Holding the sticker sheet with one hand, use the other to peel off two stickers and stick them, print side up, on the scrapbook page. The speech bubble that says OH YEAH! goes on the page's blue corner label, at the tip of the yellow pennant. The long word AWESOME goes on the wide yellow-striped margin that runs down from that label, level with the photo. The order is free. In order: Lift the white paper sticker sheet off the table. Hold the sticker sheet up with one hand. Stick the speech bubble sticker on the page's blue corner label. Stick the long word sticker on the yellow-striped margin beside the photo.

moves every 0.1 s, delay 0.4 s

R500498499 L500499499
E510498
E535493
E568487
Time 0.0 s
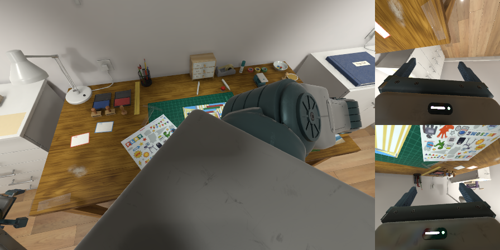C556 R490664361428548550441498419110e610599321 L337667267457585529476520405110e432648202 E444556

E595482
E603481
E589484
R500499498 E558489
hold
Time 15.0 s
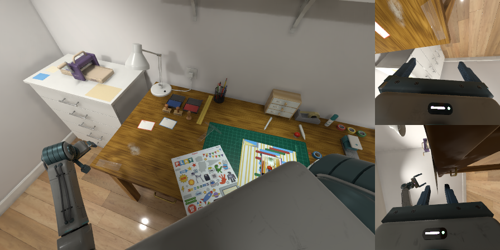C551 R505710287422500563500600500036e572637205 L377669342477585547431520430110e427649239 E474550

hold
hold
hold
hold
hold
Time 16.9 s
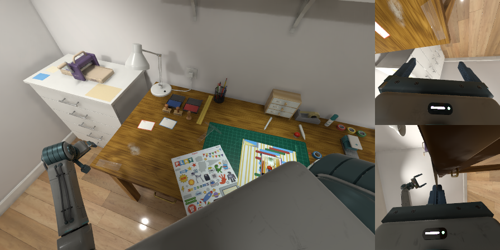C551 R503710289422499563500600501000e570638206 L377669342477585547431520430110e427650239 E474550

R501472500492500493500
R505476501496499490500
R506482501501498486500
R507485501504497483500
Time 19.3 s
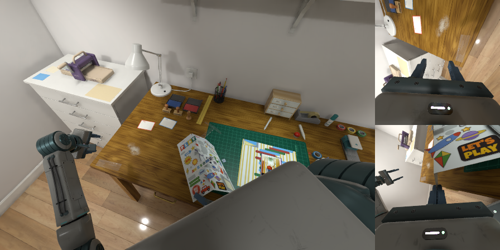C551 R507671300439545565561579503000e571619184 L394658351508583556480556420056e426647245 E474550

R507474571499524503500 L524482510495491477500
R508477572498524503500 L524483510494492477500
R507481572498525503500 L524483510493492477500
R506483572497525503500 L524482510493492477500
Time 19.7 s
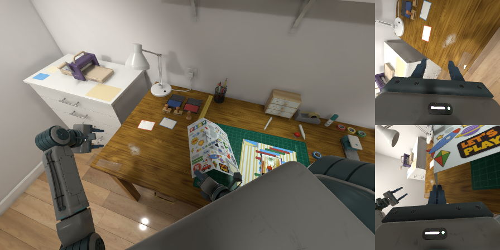C551 R507659320452544576558581489000e564630193 L402653355522579557503558418056e426645249 E474550

R505484572497526503500 L524482509492493477500
R503485571496526503500 L523482509491493477500
R501485570496526504500 L523482509490494477500
R498486569495525504500 L523483509489495478500
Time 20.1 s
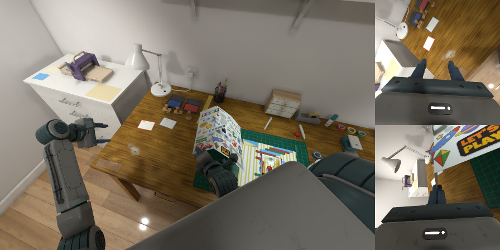C551 R509652342471545585551582474000e556644212 L409648358536575555525549417056e425643253 E474550

R495485568494525505500 L523482509488495478500
R491484567494524505500 L523483508487496479500
R488481566493524506500 L523483508486496479500
R484479564493523506500 L522483508486497479500
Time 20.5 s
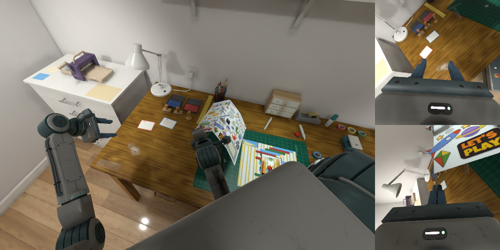C551 R511648365493547588538582458000e544653237 L416643361550570552542533415056e424640258 E474550

R481477561492523506500 L522483508485497480500
R477475559491523506500 L521482508485498480500
R473473555491523506500 L521482507484498481500
R469470552491522506500 L521482506483499481500
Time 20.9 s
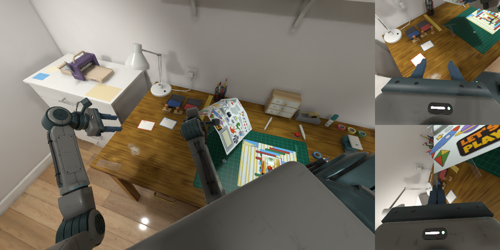C551 R508644386513553583521581445000e532654264 L423638364563563545551510415056e424637263 E474550

R464469548491522506500 L521483506482499482500
R460468544491522506500 L520483506482500482500
R455468538491522506500 L520483506481501483500
R450468532492523506500 L519483506481501483500
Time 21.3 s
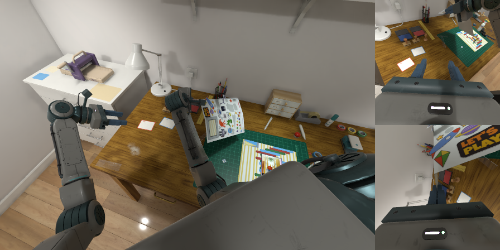C551 R502637405530562572500576435000e519645292 L430633366574555538553485417056e424633268 E474550

R444471522493523505500 L519483505480501484500
R441475512495523504500 L518485505481502486500
R446482502497520502500 L513488503486501490500
R455487496499517501500 L507493501492501494500
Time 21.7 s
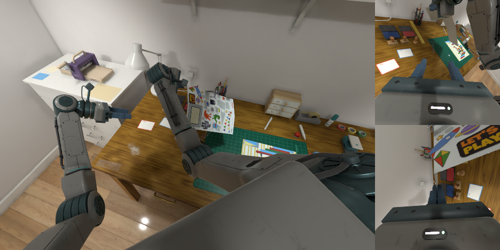C551 R490629420541571557478568430000e507626315 L436628369584546528548459422056e424629273 E474550

R471493494
L502497498
R496498496
hold
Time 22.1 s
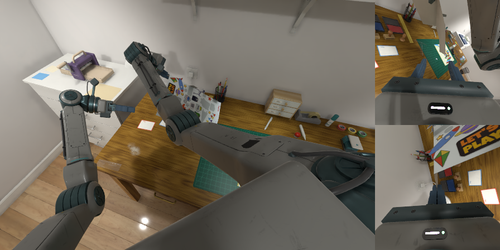C551 R473621426550577540458562434000e494600330 L442624371591537518539437432056e424624278 E474550

hold
hold
L500499499
hold
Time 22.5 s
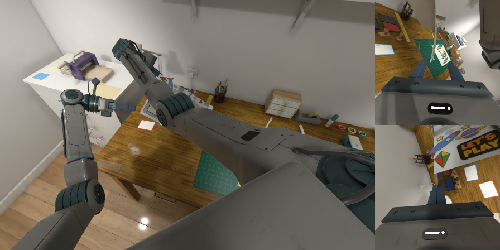C551 R465620425553577535452562438000e490589333 L442623371592535517537435434056e425623279 E474550

R501497497 L500498498
hold
R502497497
L501498498
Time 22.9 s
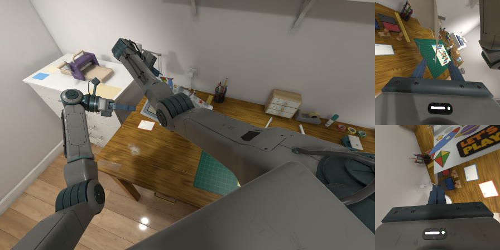C551 R465620425553577535452562438000e490589332 L442623371592535517537435434056e424623278 E474550

hold
hold
hold
L509501500
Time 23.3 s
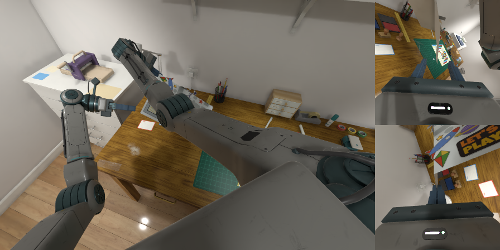C551 R465620425553577536452562438000e490589332 L442623371592535517537435434056e424623278 E474550

L518505502
L527508503
L533510504
L534510504
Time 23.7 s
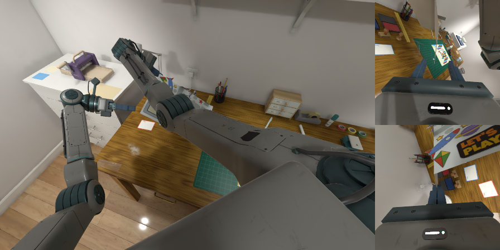C551 R465620424553577536452562438000e490590332 L442623370592535517537435434056e424623278 E474550

L534510504500499500500
L527508502
L520506501
L511502500
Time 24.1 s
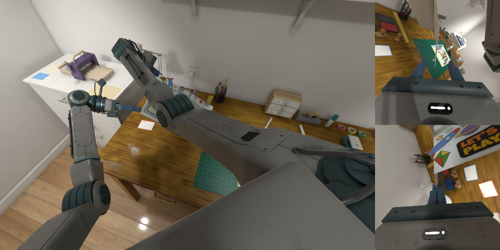C551 R465620424553577536452562438000e490590332 L449625372592535517537435434056e429624278 E474550

hold
hold
L501499499
L501499499500500500460
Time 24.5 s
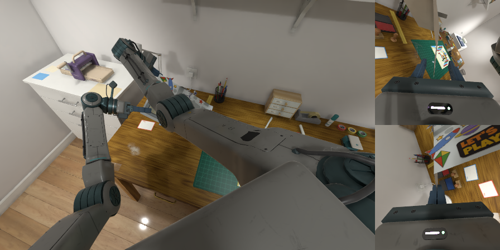C551 R465620424553577536452562438000e489590332 L458628373592535517538435434056e436625278 E474550

L501499499500500500460
L500499498500500500460
L500498498501500500460
L500498498501500500467
hold
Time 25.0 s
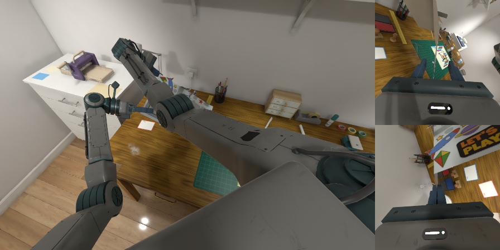C551 R465620425553577536452562438000e490590332 L459629373592535518538435434056e437626278 E474550

L500499499500500500500
hold
hold
hold
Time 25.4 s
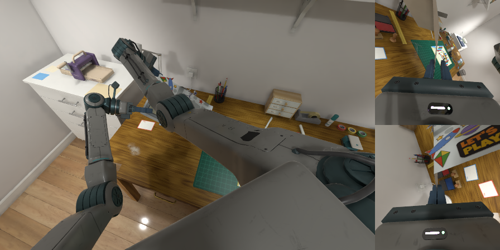C551 R465620425553577536452562438000e490590332 L459629373592535518538435434016e437626278 E474550

hold
hold
hold
hold
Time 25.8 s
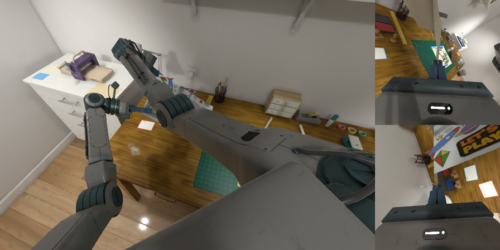C551 R465620424553577535452562438000e490589332 L459629373592535518538435434000e437626278 E474550

hold
hold
R501498498500500500524
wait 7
R499497498
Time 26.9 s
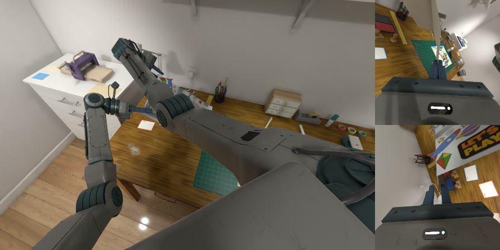C551 R465619424553577535452562438024e490589332 L459629373592535518538435434000e437626278 E474550

R497494496
R492486493
R486476488
R487463489502497500500
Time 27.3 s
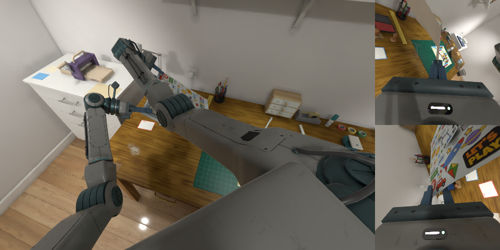C551 R465620424553577535452562438024e490589332 L459629373592535518538435434000e437626278 E474550

R495453493505492499500
R511450497508486498500 L501500500503499498500
R530454497511482497500 L503504503508496495500
R547466494513480497500 L504509506512494493500
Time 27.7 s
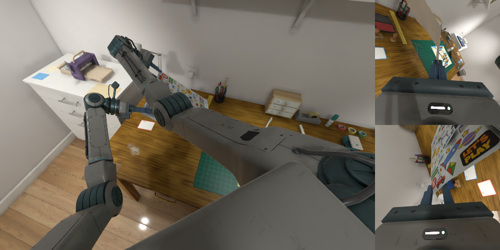C551 R462615423553577535452562438024e488588332 L459629373592535518538435434000e437626278 E474550

R559481488514479497500 L505512508515492491500
R563496481515479497500 L505512508516492490500
R562508476515479497500 L505512508517492490500
R555516472516479496500 L504512508517491490500
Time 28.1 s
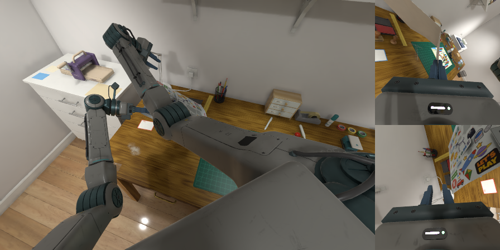C551 R465601422548573549462568437024e487594328 L459630374592532521537436432000e437626278 E474550

R548521471516479495500 L503512508517491490500
R539523469516479495500 L503512508517491489500
R531524467515479495500 L503512507517492489500
R523525465515479495500 L503512507517492490500
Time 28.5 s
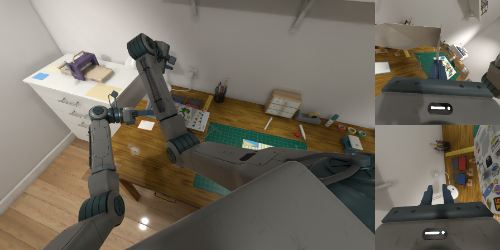C551 R483600417536563569477578441024e495617317 L461634377593518533537445425000e438631273 E474550

R516526463515479496500 L503512507517491490500
R508528461515479496500 L502512507516491490500
R502529459515479497500 L502511507516491490500
R498530460514480498500 L502511506517492490500
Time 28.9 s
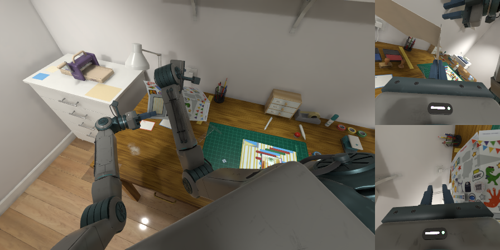C551 R495607408520549585494587452024e509637300 L461638380590500543538455419000e439634270 E474550

R495528464512482499500 L502511506517492490500
R495522472509487499500 L502510505514493491500
R497513483 L501506503509495494500
hold
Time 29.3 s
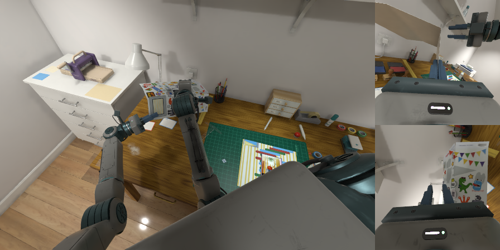C551 R497617396501534594507594466024e521649279 L462642382585482549542465416000e439634269 E474550

R499501496
hold
hold
hold
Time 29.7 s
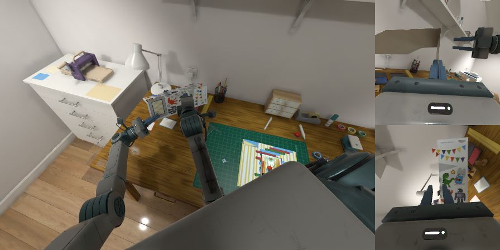C551 R496623388489525596512596476024e530654262 L462646384579468552545473415000e438631273 E474550

hold
hold
R500499500 L500497498
hold
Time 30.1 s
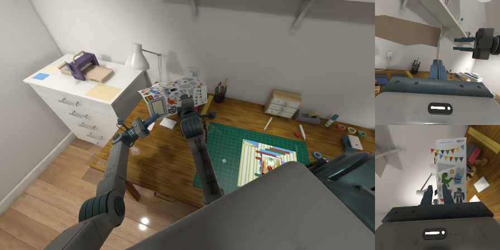C551 R496624388488525596512596477024e531654261 L463646384579467552545474415000e438631273 E474550

hold
R500499499
hold
hold
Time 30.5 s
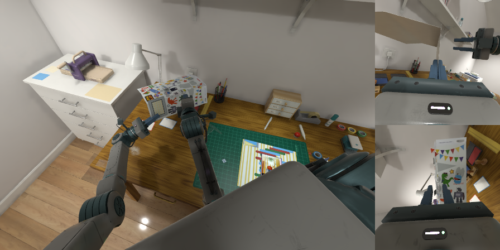C551 R496624388488525596512596477024e531654261 L462646384579467552545474415000e438631273 E474550

hold
R500502509500500500496
R499505521500500501500
R499509533
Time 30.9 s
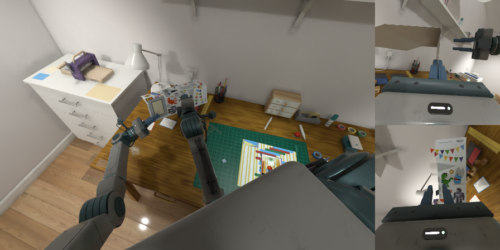C551 R496624388488525596512596477024e531654261 L462645384579467552545474415000e438631273 E474550

R499511538499500501500
R500510535
R500507527
R499504519
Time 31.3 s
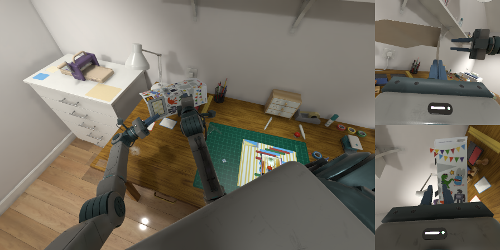C551 R496625392488525596512597477024e532654264 L463645384579467552545474415000e438631273 E474550

R498502513
R499500508
R499500504
hold
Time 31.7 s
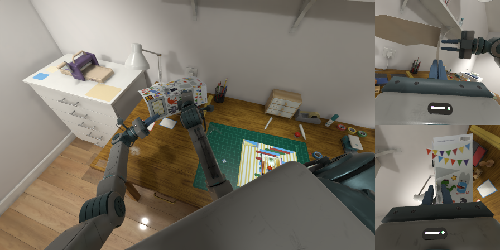C551 R496628402488525596511596476020e536653274 L462646384579467552545474415000e438631272 E474550

hold
R500498499500500500480
hold
hold
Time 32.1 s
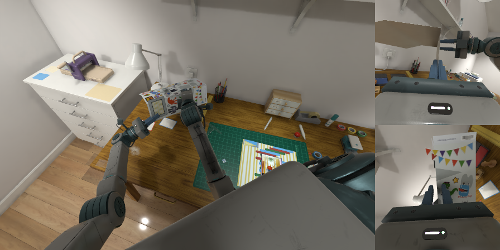C551 R495629405488525596511596476020e537653278 L462645384579467552545474415000e438631273 E474550

hold
hold
hold
R500499498
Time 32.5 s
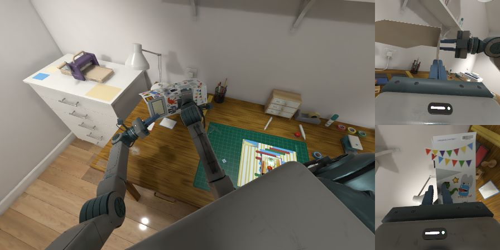C551 R495629406488526596511596476020e537653278 L462645384579467552545474415000e438631273 E474550

hold
hold
hold
hold
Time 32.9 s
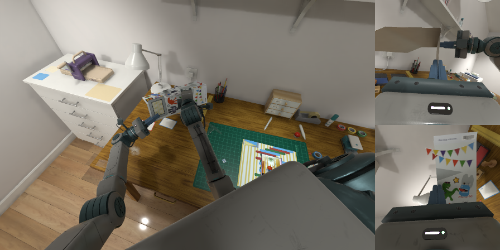C551 R495629406488526596511596476000e537653278 L463645384579467552545474415000e438631272 E474550

hold
hold
hold
hold
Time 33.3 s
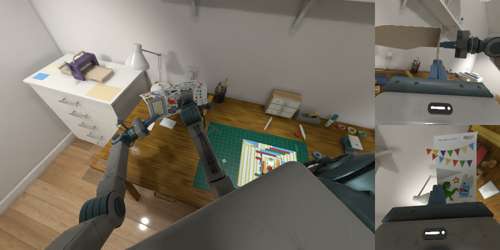C551 R495629406488525596511596476000e537653278 L462645384579468552545474415000e438631273 E474550

hold
hold
hold
R499497499497500499500
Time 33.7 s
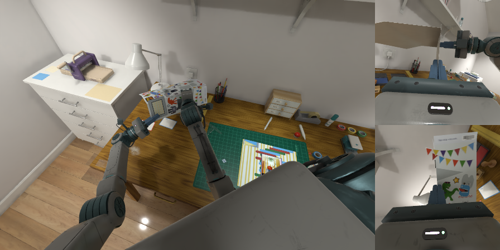C551 R495629406488525596511596476000e537653278 L462645384579468552545474415000e438631273 E474550

R499496500494500497500
R499495500491500496500
R499495500490499495500
R499494500490499494500
R499493500490500494500
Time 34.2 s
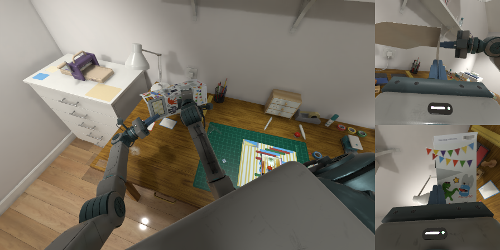C551 R495629406488526596511596475000e537653278 L462645384579468552545474415000e438631273 E474550

R499490498492500495500
R499484496494500497500
R499479494
R499476493
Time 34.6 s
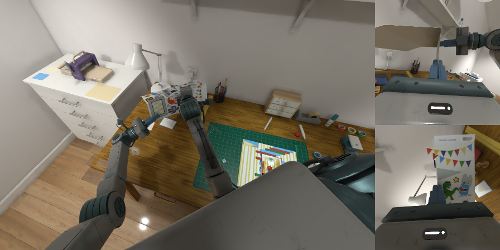C551 R495628406489536593516593466000e535651283 L463645384579467552545474415000e438631273 E474550

R500481493
hold
hold
R500497499
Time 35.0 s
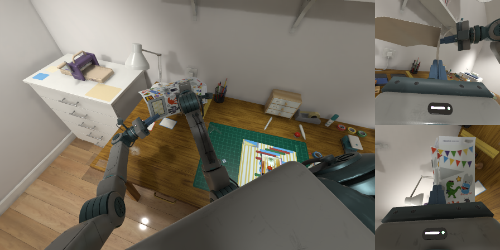C551 R495625405491543590520589459000e532650287 L463645384579467552545474415000e438631272 E474550

hold
hold
hold
hold
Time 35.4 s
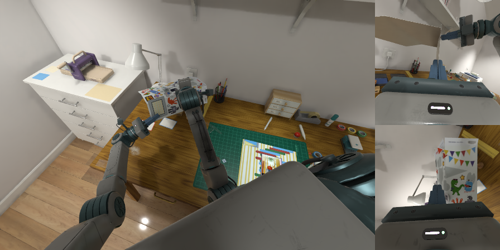C551 R495620404491544589520589459000e530649288 L463645384579467552545474415000e438631273 E474550

R510494496503499502500
R522491493507498504500
R539491488510495504500
R553496483511491503500
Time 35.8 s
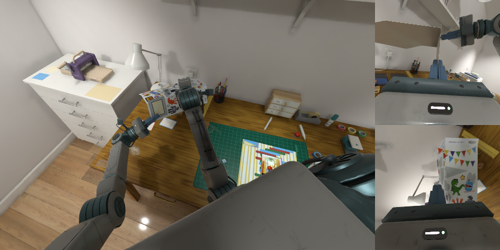C551 R495620404491544589520589459000e530649288 L463645384579467552545474415000e438631273 E474550

R560508480508487499500
R561521480504484494500
R557535482498483490500 L501498499
R554544485493483487500
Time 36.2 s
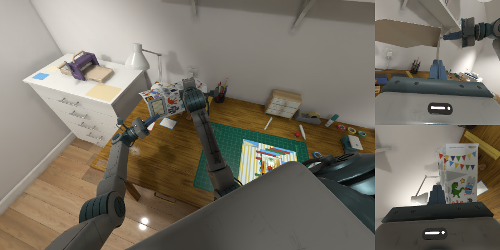C551 R500619403488539591518591464000e539651287 L463645384579467552545474415000e439631272 E474550

R552549487490484485500
R552551488488485484500
R553552488486486483500
R555551489485486483500
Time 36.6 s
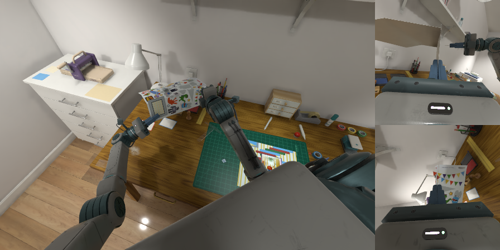C551 R518624397476534591526593473000e578648284 L462645384579467552545474415000e438631273 E474550

R558549489484487484500
R560547489484488485500
R561545489484489486500
R562543489484489487500
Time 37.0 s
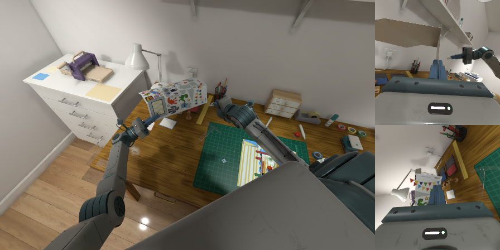C551 R534640394468549581546583468000e610633283 L462645384579467552545474415000e438631273 E474550

R564540488484488488500
R565537488485488490500
R566535488487488493500
R565533488489489497500
